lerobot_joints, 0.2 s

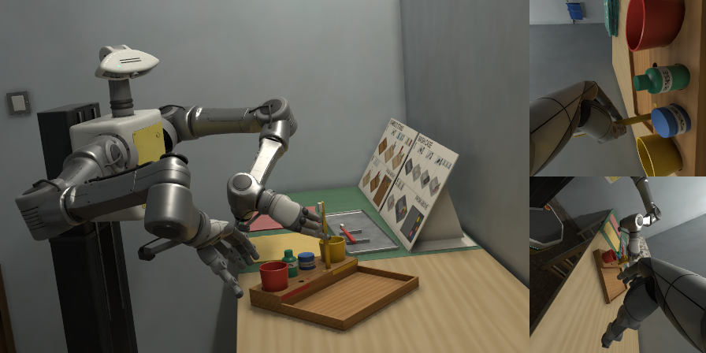R joints 16 85 0 73 133 -90 -109, 531 -619 966, 45 18 -87, -9 98 15, 104, tips 9 -10 133, 25 112 135, 6 113 135, -11 113 131. L joints 97 8 -106 98 23 -82 58, 629 -190 913, 73 42 -54, -52 85 -5, 0, tips 17 -40 134, 17 -62 136, 7 -49 68, -11 -47 60. Torso joints 647. Base. Camera 900 -1833 1416, -23 95 -20, 97 22 -10
{"right_j1.pos": 16.3, "right_j2.pos": 85.0, "right_j3.pos": -0.2, "right_j4.pos": 73.2, "right_j5.pos": 132.6, "right_j6.pos": -89.8, "right_j7.pos": -108.7, "right_grip.pos": 100, "right_thumb_x.pos": 8.8, "right_thumb_y.pos": -10.0, "right_thumb_z.pos": 133.1, "right_index_x.pos": 24.9, "right_index_y.pos": 112.4, "right_index_z.pos": 134.9, "right_middle_x.pos": 6.5, "right_middle_y.pos": 112.8, "right_middle_z.pos": 135.3, "right_ring_x.pos": -11.4, "right_ring_y.pos": 113.2, "right_ring_z.pos": 131.3, "left_j1.pos": 97.4, "left_j2.pos": 8.2, "left_j3.pos": -105.9, "left_j4.pos": 97.8, "left_j5.pos": 22.7, "left_j6.pos": -81.8, "left_j7.pos": 57.6, "left_grip.pos": 0, "left_thumb_x.pos": 16.8, "left_thumb_y.pos": -39.9, "left_thumb_z.pos": 133.9, "left_index_x.pos": 17.3, "left_index_y.pos": -62.5, "left_index_z.pos": 135.7, "left_middle_x.pos": 7.1, "left_middle_y.pos": -48.6, "left_middle_z.pos": 67.8, "left_ring_x.pos": -10.9, "left_ring_y.pos": -46.8, "left_ring_z.pos": 60.3, "t1.pos": 647.4, "forward.pos": 0.0, "left.pos": 0.0, "turn_left.pos": 0.0}

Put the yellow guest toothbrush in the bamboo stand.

{"right_j1.pos": 16.3, "right_j2.pos": 85.0, "right_j3.pos": -0.2, "right_j4.pos": 73.2, "right_j5.pos": 132.6, "right_j6.pos": -89.8, "right_j7.pos": -108.7, "right_grip.pos": 100, "right_thumb_x.pos": 8.8, "right_thumb_y.pos": -9.9, "right_thumb_z.pos": 133.1, "right_index_x.pos": 24.9, "right_index_y.pos": 112.2, "right_index_z.pos": 134.9, "right_middle_x.pos": 6.5, "right_middle_y.pos": 112.7, "right_middle_z.pos": 135.4, "right_ring_x.pos": -11.4, "right_ring_y.pos": 113.1, "right_ring_z.pos": 131.4, "left_j1.pos": 97.4, "left_j2.pos": 8.2, "left_j3.pos": -105.9, "left_j4.pos": 97.7, "left_j5.pos": 22.7, "left_j6.pos": -81.6, "left_j7.pos": 57.5, "left_grip.pos": 0, "left_thumb_x.pos": 18.7, "left_thumb_y.pos": -56.5, "left_thumb_z.pos": 127.9, "left_index_x.pos": 19.8, "left_index_y.pos": -46.3, "left_index_z.pos": 128.9, "left_middle_x.pos": 7.0, "left_middle_y.pos": -48.0, "left_middle_z.pos": 68.1, "left_ring_x.pos": -10.9, "left_ring_y.pos": -46.5, "left_ring_z.pos": 60.3, "t1.pos": 647.4, "forward.pos": -0.2, "left.pos": 0.0, "turn_left.pos": 0.0}
